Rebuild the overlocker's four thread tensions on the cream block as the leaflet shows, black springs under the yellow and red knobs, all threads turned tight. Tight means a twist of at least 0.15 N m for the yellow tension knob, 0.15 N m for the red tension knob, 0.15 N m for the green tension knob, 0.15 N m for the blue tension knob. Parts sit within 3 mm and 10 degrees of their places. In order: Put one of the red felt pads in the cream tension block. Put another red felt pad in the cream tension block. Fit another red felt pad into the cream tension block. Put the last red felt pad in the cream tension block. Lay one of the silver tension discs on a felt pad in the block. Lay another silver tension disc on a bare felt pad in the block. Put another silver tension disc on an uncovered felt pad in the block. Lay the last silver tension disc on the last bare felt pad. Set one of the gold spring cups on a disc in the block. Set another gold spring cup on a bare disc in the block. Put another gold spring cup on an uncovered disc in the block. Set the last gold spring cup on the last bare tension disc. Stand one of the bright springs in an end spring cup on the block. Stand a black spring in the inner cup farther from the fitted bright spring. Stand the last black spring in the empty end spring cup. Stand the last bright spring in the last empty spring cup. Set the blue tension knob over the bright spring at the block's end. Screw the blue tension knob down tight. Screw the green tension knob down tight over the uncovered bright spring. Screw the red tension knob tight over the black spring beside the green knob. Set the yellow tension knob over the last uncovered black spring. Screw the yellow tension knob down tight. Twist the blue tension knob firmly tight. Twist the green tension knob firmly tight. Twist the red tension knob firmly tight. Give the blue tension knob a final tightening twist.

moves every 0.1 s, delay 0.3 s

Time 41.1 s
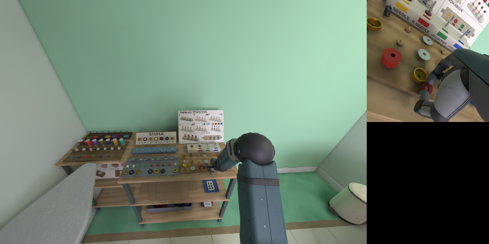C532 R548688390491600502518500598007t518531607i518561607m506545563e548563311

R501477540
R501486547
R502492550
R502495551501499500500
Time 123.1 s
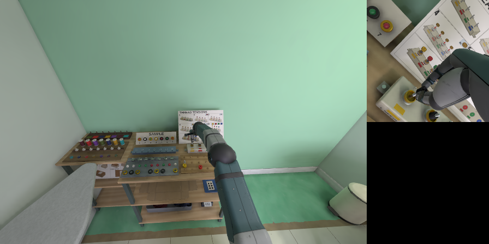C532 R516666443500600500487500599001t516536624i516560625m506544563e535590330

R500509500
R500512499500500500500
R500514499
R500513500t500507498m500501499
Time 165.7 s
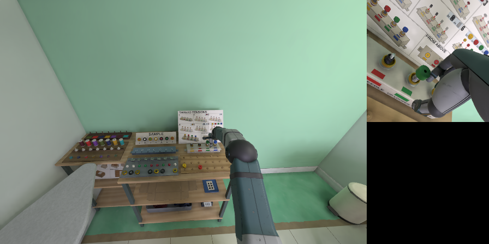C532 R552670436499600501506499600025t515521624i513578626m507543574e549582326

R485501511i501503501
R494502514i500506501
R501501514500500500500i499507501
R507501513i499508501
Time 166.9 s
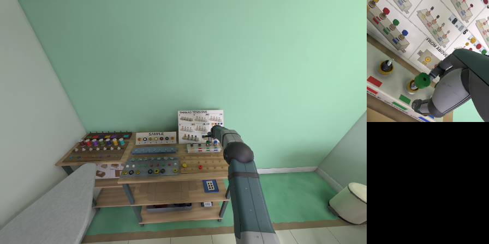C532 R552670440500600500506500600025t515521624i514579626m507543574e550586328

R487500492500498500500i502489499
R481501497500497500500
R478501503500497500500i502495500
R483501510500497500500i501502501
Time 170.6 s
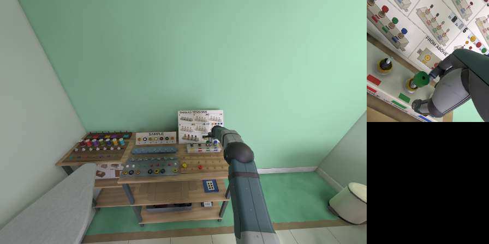C532 R552671440500600500506500600025t515521624i514577626m507543574e550586329

R484500494500497500500
R478500500500496499500i502495500
R475501506500496499500
R482502511499497500500
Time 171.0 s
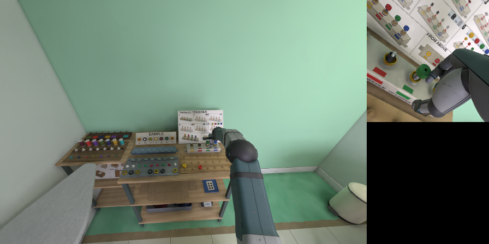C532 R552671435499600500506500600024t515521624i514575625m507543574e549581326

R492502513i500507501
R501500512500500500500
R506500511
R511500508501501500500i499503501
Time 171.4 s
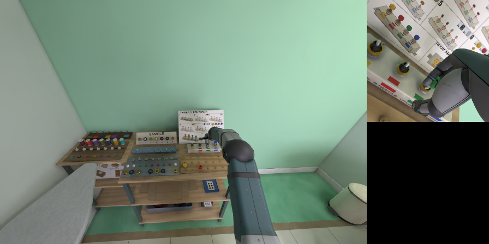C532 R545671437500600500502500600021t515521624i516569625m507543574e547584328

R515499505501502500500i498506501
R518499501500503500500i497507501
R520500500i497506501
R518500504i497502500
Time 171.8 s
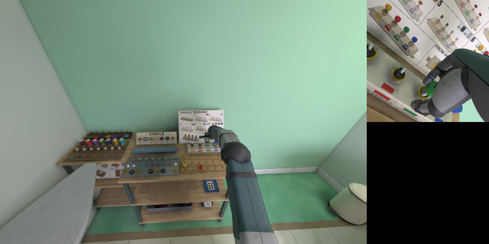C532 R546671441500600500503500600020t515521624i518568625m507543574e548587329

R510500508i497496499
R497500509i499497499
R491500506500499500500i501497499
R493500502i501498500
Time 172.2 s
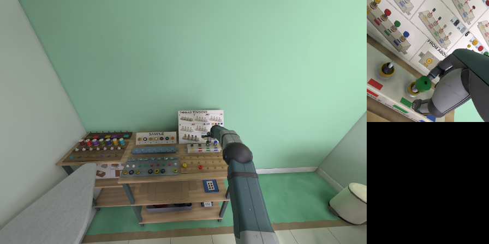C532 R551671442500600500505500600024t515521624i515577626m507543574e549589330

hold
R499500500
hold
R501500500500499499500i500499500
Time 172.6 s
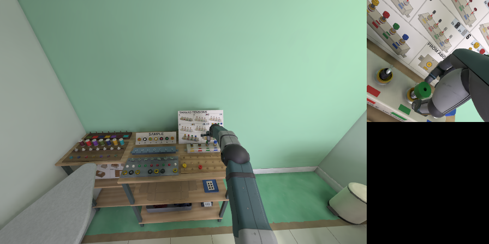C532 R549671445500600500504500600023t515521624i515573625m507543574e548592332

R500499500501490493500t501504499i501495499
R498498500501480486500t500499500i500499500
R496498499502476482500t500500501
R497500498504477483500t500499501
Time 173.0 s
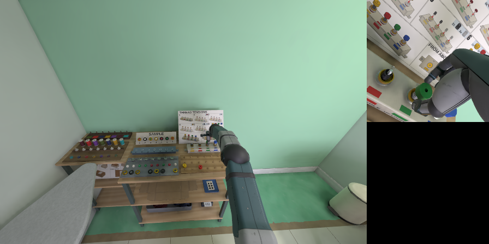C532 R549671445502600500501500600022t515521624i515573625m507543574e548592332

R498500499503486489500
R499500500
hold
hold
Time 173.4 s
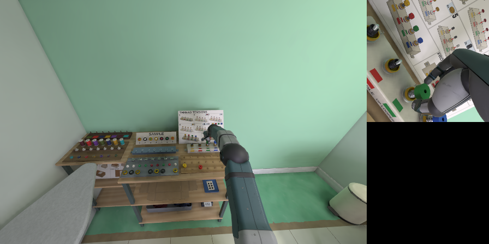C532 R549671445525596509468499595021t515521625i515572625m507543574e547590331

Rt500506500i500495500
hold
Rt500506500i500495500
Rt500501500i500495500
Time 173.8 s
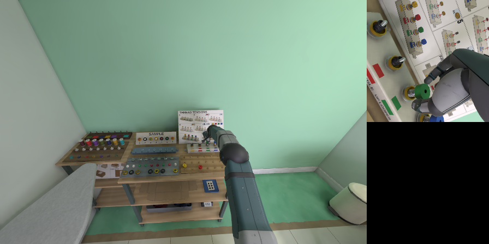C532 R549670445526596510467500594020t515523625i515571625m507543574e547590331

Ri500495500
R500500500t500502500i500499500
Rt501517496i502487496m500500499
Rt503531489i505474489m500500497
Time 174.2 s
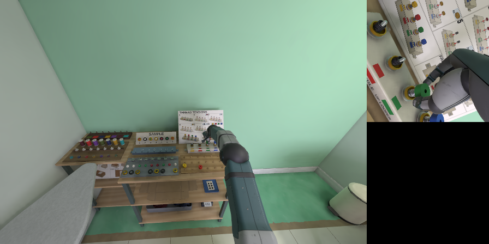C532 R549670445526596509467500594014t515525625i515565626m507543574e547590331

R500500500500501501500t504539482i507464482
R501499501498509507500m500500497
R501499501497517513500m500500497
R502499501497520515500t505537483m500500497
R503499501498521515500m500500497
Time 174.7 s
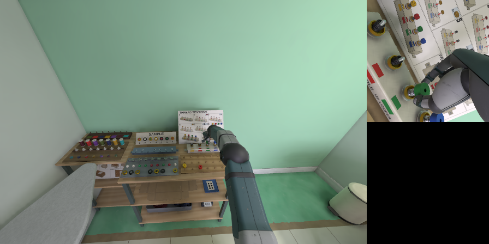C532 R549671445524597508470499595010t516529624i517564625m507543571e547590331

R504499501500521515500
R504499500501521515500t511538483m500500497
R505499499502522515500
R505500499503521516500t516537483m500500497
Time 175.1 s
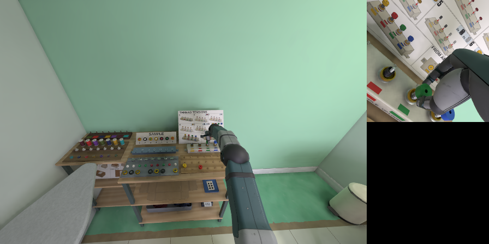C532 R549671445503600500500500600009t509529624i516563625m507544567e548592332

R505500498505521515500
R505500497506521516500
R504501497508520516500t518537483m500501499
R504501496510520516500
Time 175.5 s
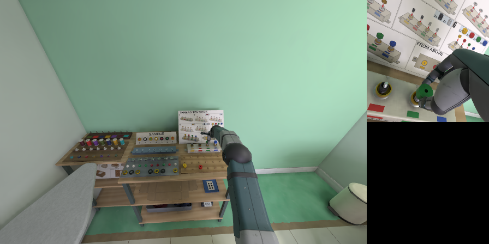C532 R549671445481598507531500595009t506530623i517563625m507544564e549590331

R504502496512519517500
R504503496513517516500t519536483
R504502497508510510500
R503501499503504504500t520535483
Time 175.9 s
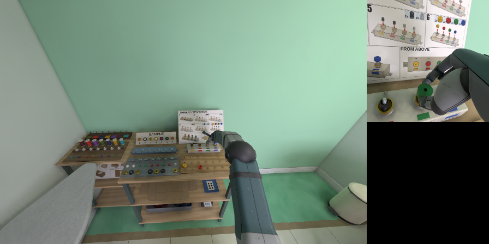C532 R549670445460586531561499579008t507531623i517564626m507545563e550583327

hold
hold
R503500500t514527490i503472488
R503499500t505510498i500490497
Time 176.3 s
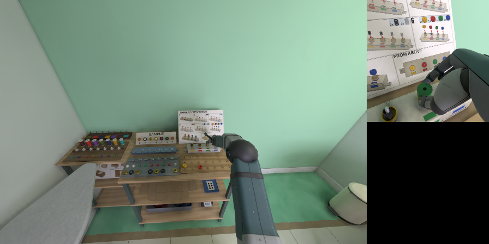C532 R549671444456580541567500574009t509531623i517565626m507545563e550582326

R502497501t499499500i499501500
R502496501t499497500i499503500
R502494500t501495500i499505500
R502492500499500499500t505485500i498513499m500499505
